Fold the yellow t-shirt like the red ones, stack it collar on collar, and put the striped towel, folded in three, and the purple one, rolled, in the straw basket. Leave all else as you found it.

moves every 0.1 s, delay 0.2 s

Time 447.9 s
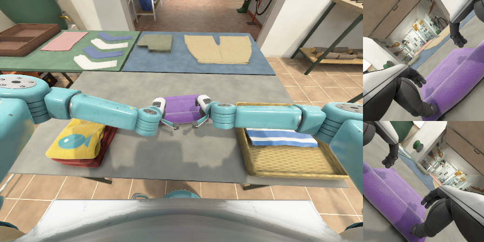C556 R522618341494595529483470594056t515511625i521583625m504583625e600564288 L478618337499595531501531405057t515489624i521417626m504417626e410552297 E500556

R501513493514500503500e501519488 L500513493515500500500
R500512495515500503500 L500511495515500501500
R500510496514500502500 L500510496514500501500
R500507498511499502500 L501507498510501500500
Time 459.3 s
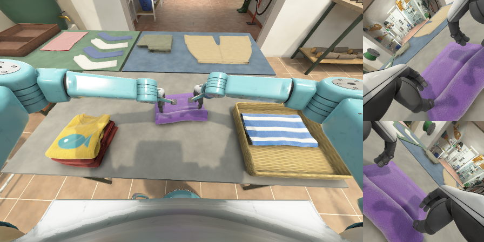C556 R521616354500600500483500599033t515523624i521571626m504572625e590554297 L476616349500600500502500400034t515477624i521429625m504429626e410545299 E500556

R497501532500501500500e479500506 L495502530
R497504531e476502506 L495505529500499500500
R497508531499500500500e474504505 L495508529
R497511530e470506505 L496511530499499500500
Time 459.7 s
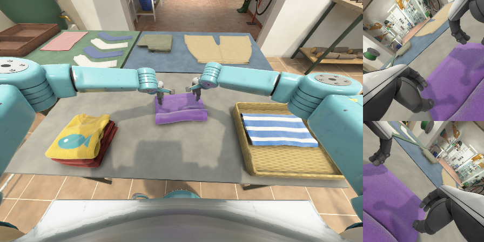C556 R519617368500600499485501599033t515523624i521571626m504572625e582553300 L473617361500600499504499400034t515477624i521429625m504429626e414545300 E500556

R497513529499501500500e466507504 L497513529499500500500
R498516526499501500500 L498515525499500500500
R498518522499500500500 L498517521499500500500
R499517517499500499500 L498518516499500500500
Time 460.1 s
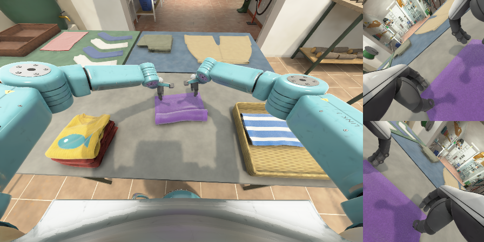C556 R518621380500600497485503599034t515523624i521571626m504572625e569555302 L472622373500600497504497400034t515477624i521429625m504429626e421548302 E500556

R500516511 L499516510499500500500
R501512505 L499512505499500500500
R501508502500500500500 L500507502
hold
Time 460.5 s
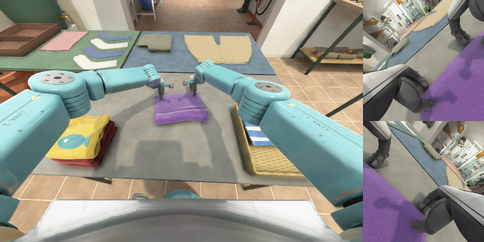C556 R517628386501600495485505599034t515523624i521571626m504572625e551559301 L471628379500600495504495400034t515477624i521429625m504429626e429554302 E500556

R500501500
hold
hold
R501501499t500501501i500497500m500498500 L500501499t500498500i500503500m500503500
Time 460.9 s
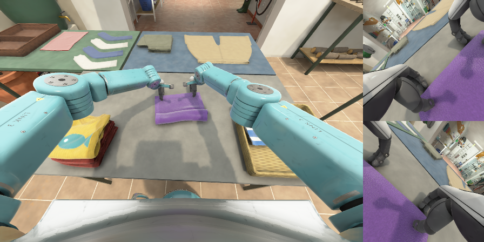C556 R517630387500600495485505599033t515523624i521571626m504572625e546560300 L471630379500600495504495400034t515477624i521429625m504429626e431555302 E500556

R501501498t500504500i500494500m500495500 L500500498t500495500i500505500m500506500
R501501497 L500500497i500506500
R501501497t500505500i500494500m500495500 L500500497t500495500i500506500m500506500
R501501497i500494500m500495500 L500501498t500495500i500506500m500506500
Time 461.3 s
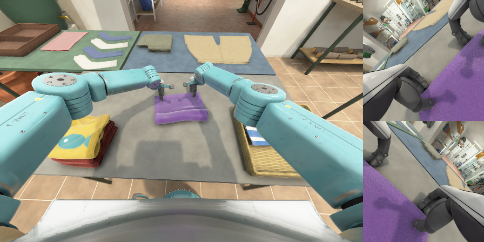C556 R517630386500600495485505599028t515525624i521568626m504569625e549560300 L471630379500600495504495400027t515475624i521432626m504432626e430555302 E500556

R501501497t500503500i500494500m500495500 L500501498t500496500i500506500m500506500
R501501497t500504500i500493499m500495500 L500500497t500495500i500506500m500506500
R501501497t500504500i500493499m500495500 L500500497t500495500i500506500m500506500
R501501497i500493499m500495500 L500501497t500495500i500506500m500507499
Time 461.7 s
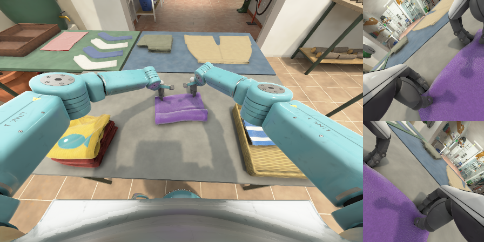C556 R518629385501600495485505599018t515529624i521562626m504563625e553560301 L471630378500600495504495400016t515470625i521439626m504439626e429555302 E500556

R501501497t500505500i500494500m500495500 L500501497t500495500i500506500m500507499
R501501497t500505500i500494500m500495500 L500501497t499494500i500507500m500507499
R501501497t500506500i500493499m500495500 Lt499494500i500507499m500506500
Rt500506500i499491499m500494500 L499501499t499493499i500508498m500507499
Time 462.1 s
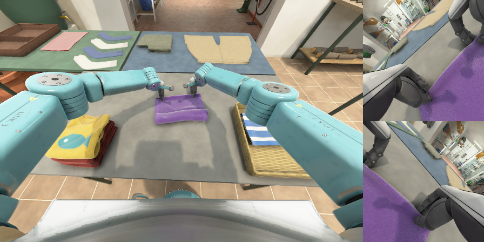C556 R518629384501600495485505599010t515532625i522557626m504557626e557560301 L471629376500600495504495400006t516465625i521445626m504445626e427554302 E500556

Rt500503500i499495499m500494500 Lt499496499i500506499m500505499
Rt500501499m500494499 Lt501481494i498514495m501508496
Rt501505499i499494498m500498499 Lt503466485i497522490m501512493
Rt502520494i499485495m500494497 Lt504456477i496528485m501515491
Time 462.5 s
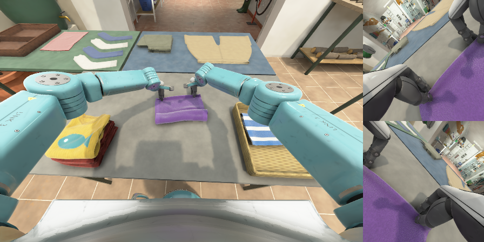C556 R518629383500600496485504599005t514533625i521554627m504552626e558560302 L471629376500600495504495400003t516466626i522448626m504448627e427554302 E500556

Rt504533486i498478489m501491494
Rt506542479i496472485m501487492
L500502500
R500503500
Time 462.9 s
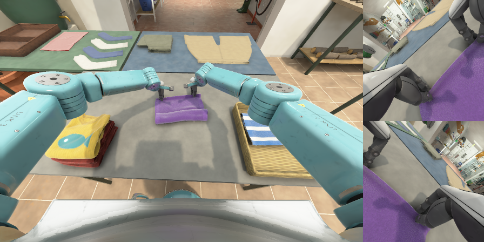C556 R518629383500600495485505599001t514535625i522550626m504551626e558560302 L471629376500600495504495400000t516464626i521449626m505450626e427554302 E500556

hold
R500498498 L500497498i496528485m500514492e498494501
R501487493501500500500 L501486493501500500500e490487500
R502474486504500500500m499486492 L502473488504500500500e481481499
R503461479506500501500 L504461481506500500500e476476498
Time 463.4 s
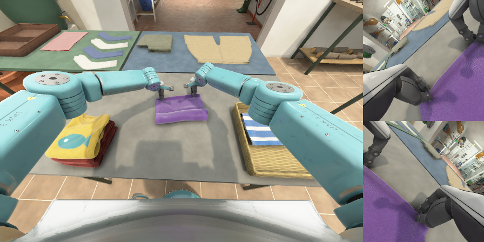C556 R518628383501600495485505599000t514536625i522550626m506552626e559560302 L471629375500600495504495400000t516464626i522449626m505450626e426553302 E500556

R503460477506500501500 L503460479506500500500i495529484e475476496
R502467481504500501500 L502467482505500500500e483481497
R501479487503500501500 L501479488503500500500
R501490494 L501490495t506464480
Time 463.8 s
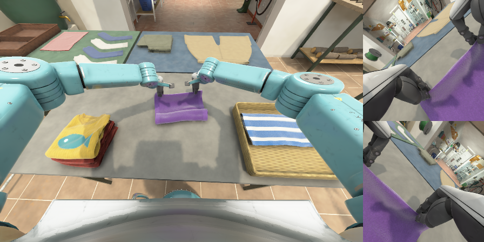C556 R519615375500600503485497599000t515536625i522551626m507552626e576553302 L472615369500600503504503400000t514458624i522448626m504459621e417544301 E500556

hold
hold
L500501500
hold
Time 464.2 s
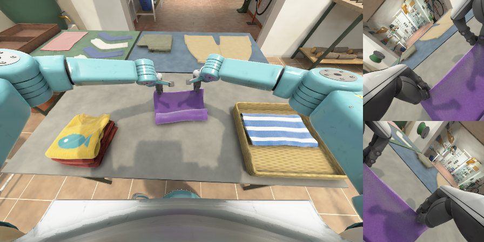C556 R520609372499600506485494599000t515536625i522551626m507552626e581550301 L473609366500600505504505400000t514457624i523448626m504458621e414541300 E500556

hold
L500500500
R500499500 L500499499
R501495494501500500500e506494499 L501496494501500500500
R502490485502500500500 L502491487503500500500
R505486473505500501500 L504487475505500500500
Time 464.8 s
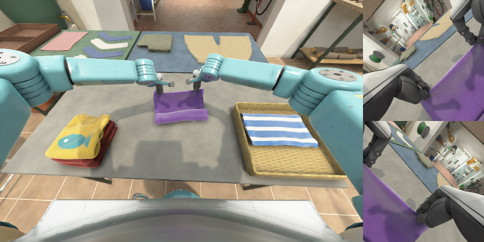C556 R519609372499600506485494599000t515536625i522551626m507552626e581550301 L473609365500600505504505400000t514457624i523448626m504458621e414541300 E500556

R506483463508500501500 L506485465508500500500
R508486454511500502500 L508487457511500501500e490496496
R508491450512500502500 L508492453513500501500
R508499451513500502500e525510484 L507500454513500501500
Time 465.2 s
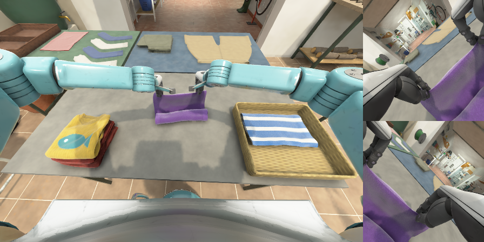C556 R521603360498599515485485598000t515536625i522551626m507552626e591548298 L475603354500599515504515401000t514457624i523448626m504458621e410539298 E500556

R507507456514500502500e517515485 L506508457514500501500
R505515461514500502500 L506515462514500501500
R505520465513500502500 L505519467514499501500
R504521471512500502500 L504520473512499501500e518526503
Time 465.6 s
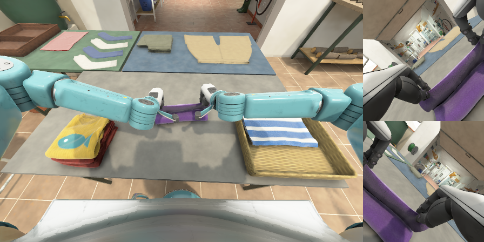C556 R525603341495594535486465593000t515536625i522551626m507552626e602553291 L478604336499594535504535406000t514457624i523448626m504458621e409543298 E500556

R503519478511500502500 L503518479510500500500e517522502
R501514486508500501500 L502514486507500500500
R500509491504500500500 L501510491505500500500
R499504496502500500500
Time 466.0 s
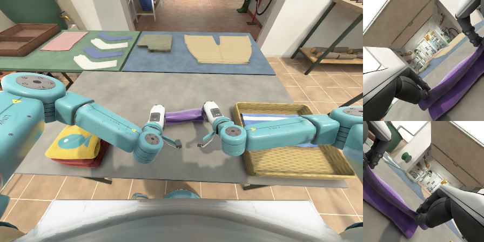C556 R526611330492586550488449585000t515537625i522551626m507552626e605564285 L479611326498587550504550414000t514457624i523448626m504458621e416553299 E500556

R500502498 L500502499
hold
hold
hold
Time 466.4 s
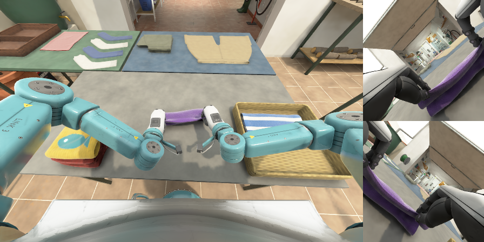C556 R526612328492585552488447584000t515537625i522551626m507552626e605567283 L479613324498585553504553415000t514457624i523448626m504458621e418557299 E500556

hold
R500500501
R501500501
R501500501
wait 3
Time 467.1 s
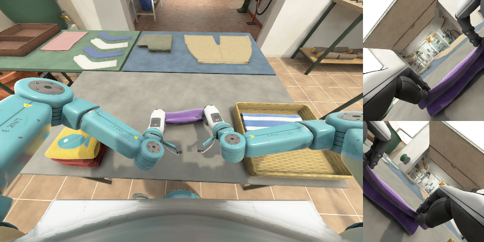C556 R526612329492585552488447584000t515537625i522551626m507552626e605567283 L479613324498585553504553415000t514457624i523448626m504458621e418557299 E500556

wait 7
R500507497499500500500e498500501 L500507497499500500500
R500515495497500500500 L501514493498500500500
R501523493496500499500 L501522491496500500500
R501528493494500499500 L501526491494500500500e503513497
R500524494494500499500 L501524493494500500500e502509498
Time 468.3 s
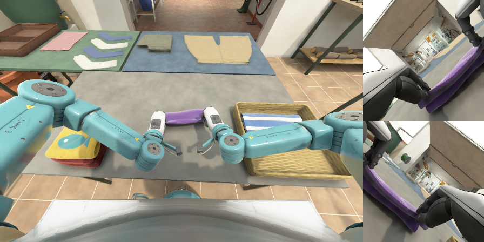C556 R526615328492586551488448585000t515537625i522551626m507552626e604567283 L479616323498586552504552414000t514457624i523448626m504458621e418559299 E500556

R500517497495500499500 L500517496495500500500
R500509498 L500509498
hold
L500500500
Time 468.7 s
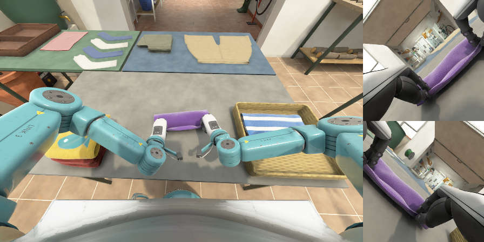C556 R526625325494590544487455589000t515536625i522551626m507552626e603570282 L480625320498589545504545411000t514457624i523448626m504458621e419563297 E500556

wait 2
R500500499498500500500t505533484i497478489m498490494 L500500499498500500500t505471485i495524488m501501500
R500500497496500500500t501507497i499504500m498510500 L500499498496500500500t502498498i498498499m499482505
R501499496496500499500t500473501i500537502m498533501 L500499497495500500500t501533502i500467501m498456506
R501498497496500499500t501460500i500541500m499537500 L500499497495500500500t501545501i499461500m499448504
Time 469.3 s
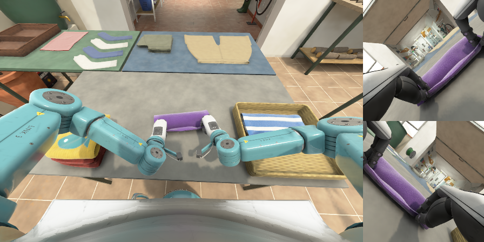C556 R527626324494591542487458590000t514536625i521551626m506552626e603571282 L480626319498591542504542409000t514457624i523448626m505458622e419563297 E500556

R500498497495500499500t501456499i499537498m499531499 L501498497495500499500t502552499i498459497m500454500
R500498497495500500500t501476498i499520497m500519498 L501497497495500499500t500527498i498478497m502470495
R500495498495500500500t500492499 L500495498495500500500t500509498i499492498m502481494
R501492499495500499500 L500492499496500500500i499499500m501493498
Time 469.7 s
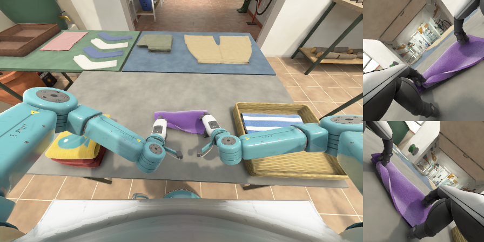C556 R527625323495593536486464592076t515499625i521591626m504590626e604569283 L480625318499593535504535407081t515501625i522406626m504405626e417562297 E500556

R500490500495500499500t500501500e500489506 L500490500496500500500t500498500m501499500
R500488501495500499500t500501500e500488506 L500488500495500500500i499501500m500504501e496487503
R499487502496500499500e500488506 L500486502495500500500i500501500m500506502e496485503
R499486503496500499500 L500486504495501500500m499507502
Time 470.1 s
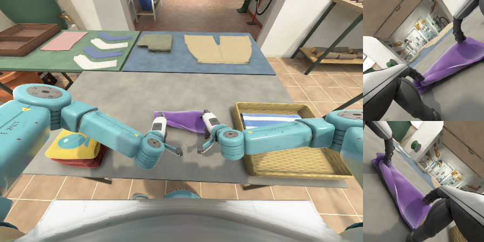C556 R527622322495596529486471595085t515496624i521597626m504597625e604566284 L480622317499596529504529404091t515504624i521402625m505394623e416559297 E500556

R497486506495500499500 L500486506495501500500m499507502
R497486508495499499500 L499487508496501500500m500506502
R497488511496499500500 L499488511497500499500m500505501
R498490512i500499500 L499490513497500499500
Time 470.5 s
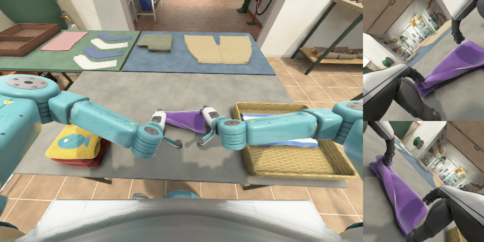C556 R526616324497597522485477596085t515497624i521597626m504597625e604561286 L480616319499598522503522403086t515504624i521404625m504401625e413553298 E500556

R497492514498500500500 L499492514497501500500
R497494515498499499500 L498493516498501500500
R496495516 L498496516m500499500e497490500
R496497516 L499497516
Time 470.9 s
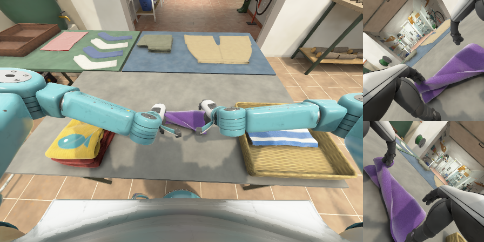C556 R525612329497598518484481597085t515497624i521596626m504597625e603557288 L480612324500598518502518402084t515504624i521403625m504405626e410549298 E500556

R498498516 L499498516m500498500
R498499515e496495504 L499500515500501500500
R497500514500499501500 L498500514
R497501512 L498500512
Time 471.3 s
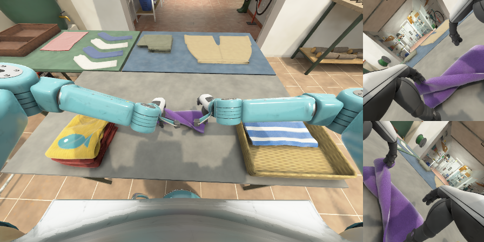C556 R524611336497598518484482597085t515497624i521596626m504597625e601556290 L479611331500598517502517402085t515504624i521403625m504404626e409546298 E500556

R498502509 L499501510
R498501507 L500501507
L500501503500501500500
R499500501
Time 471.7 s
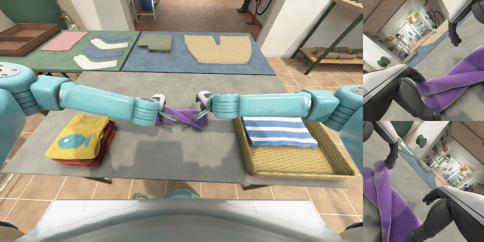C556 R523612340496598517483482597085t515497624i521596626m504597625e600555292 L478612336500598517501517402085t515504624i521403625m504403626e409546298 E500556

hold
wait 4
R500500499
hold
hold
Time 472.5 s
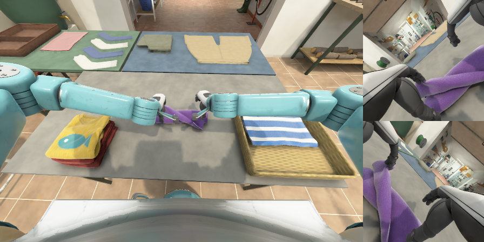C556 R522612341496598518483482597085t515497624i521596626m504597625e599555292 L478612336500598517501517402085t515504624i521403625m504403626e409546298 E500556

hold
L501499493499500500500
L502497484497500500500
L504499471495500500500e502500501
L505503461493500500500e505501502
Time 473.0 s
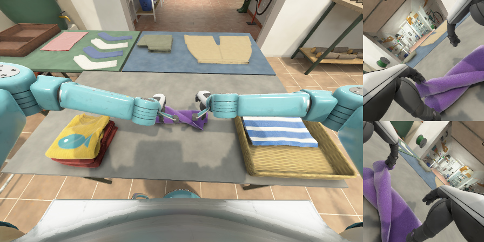C556 R522612341496598518483482597085t515497624i521596626m504597625e599555292 L479612335500599517501517401085t515504624i521403625m504403626e409546298 E500556

L506511455490500500500e507508502
L507520454488500500500e509514502
L506526463488500500500
L504527474490500500500
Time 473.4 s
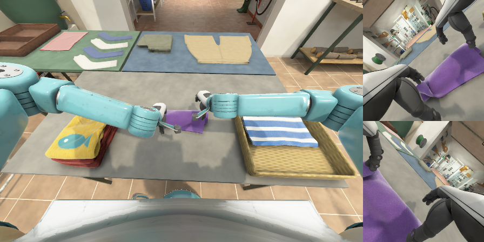C556 R522612341496598518483482597085t515497624i521596626m504597625e599555292 L480613320500600507501507400086t515504624i521403625m504403626e410547298 E500556

L502523485493500500500
L501517493496500500500
L500509498
hold
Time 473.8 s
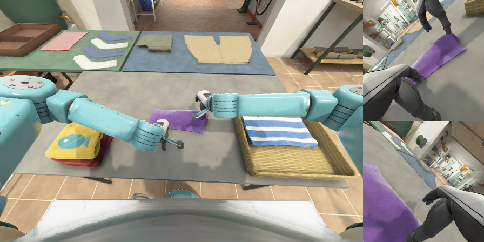C556 R522612340496598518483482597085t515497624i521596626m504597625e599555292 L482624307500600493501493400086t515504624i521403625m504403626e413554298 E500556

hold
L500500500
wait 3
L501501504
L502501509501500500500
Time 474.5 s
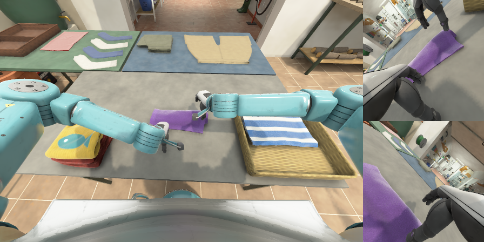C556 R522612340496598518483482597085t515497624i521596626m504597625e599555292 L482626306500600492501492400086t515504624i521403625m504403626e413556297 E500556

L504503514502500500500
L504505515502500500500e505498502
L503506513
L503505510501500500500
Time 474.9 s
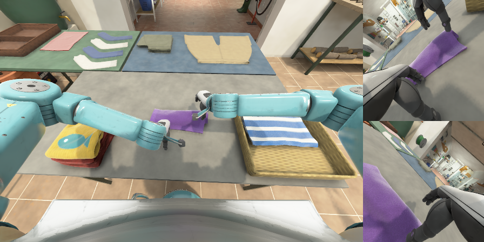C556 R522612340496598518483482597085t515497624i521596626m504597625e599555292 L484627311500600493501493400086t515504624i521403625m504403626e413556298 E500556

L501503506501500500500
L500501502
L500501500
hold
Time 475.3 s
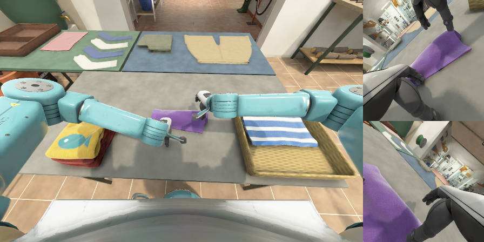C556 R522612341496598518483482597085t515497624i521596626m504597625e599555292 L484629314500600495501495400085t515504624i521403625m504403626e415556298 E500556

hold
L502501498m501500499
L504501495
L507501491
L509501487
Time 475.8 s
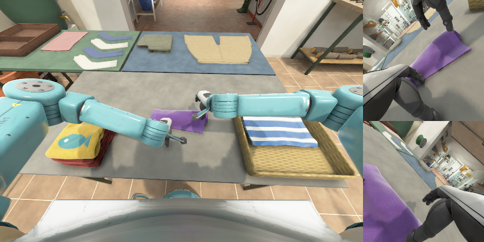C556 R522612341496598518483482597085t515497624i521596626m504597625e599555292 L485629314500600495501495400086t515504624i521403625m504403625e415556298 E500556

L510501486i500501500
L510501487m500500501
L508501489
L505501492
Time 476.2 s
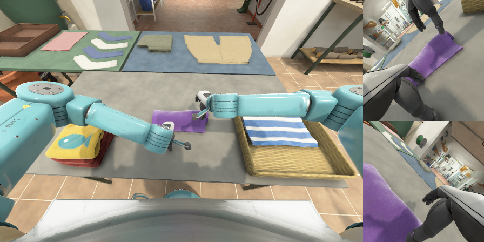C556 R522612341496598518483482597085t515497624i521596626m504597625e599555292 L488629309500600495501495400086t515504624i521403625m505403624e419558299 E500556

hold
hold
Lm499502500
hold
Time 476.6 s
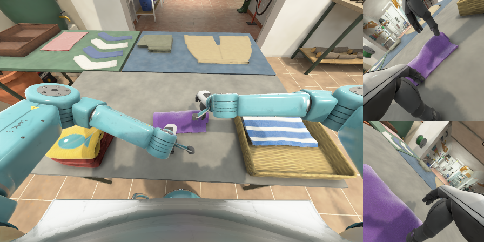C556 R522612341496598518483482597085t515497624i521596626m504597625e599555292 L490629306500600495501495400086t515504624i521403625m504402625e422560299 E500556

hold
R500501500499499499500t500495500i500506500m500505500 L499495499t500505500i501495500m500496501
L497489499m500495501e496491502
R499501500 L494485501i500495500e494487502
R499501499499500500500 L492483502i500499500
R500502499 L490482505501500500500
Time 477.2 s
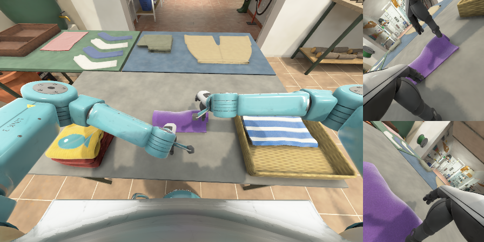C556 R522612340497599517482483597094t515492624i521602625m504601625e599555292 L490626306500600495501495400095t515508624i522398625m504399626e421558299 E500556

R500502500 L488482507502500500500m500500499
R500502500499500500500 L487483510502500500500
L488485513502500500500
R500501500 L488489516503500500500
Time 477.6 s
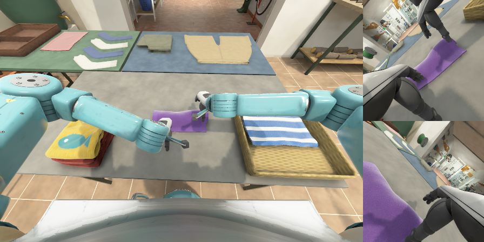C556 R522613340497599516482484597095t515492624i521602625m504601625e599555292 L485619308500600497501497400096t515509624i521398625m504398626e416553299 E500556

R500501500499500500500 L489493518503500500500e489490497
R500502500 L490495521503500500500e490491497
R499502500 L491496523504500500500e492493497
R499502500499501500500 L493497525504500500500
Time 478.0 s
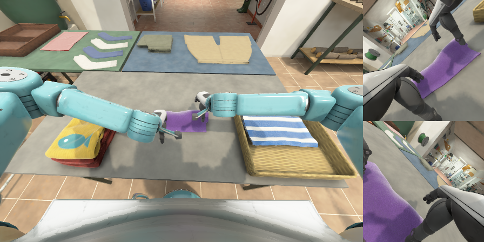C556 R522613340497599514482486597095t515492624i521602625m504601625e599555292 L480614315500600500501500400096t515509624i521398625m504398625e410548298 E500556

R500502500 L495499524503500500500
R500502501499500499500 L496501523503500500500
R500502500 L497502521503500500500
R500502500499500500500 L497503519503500500500
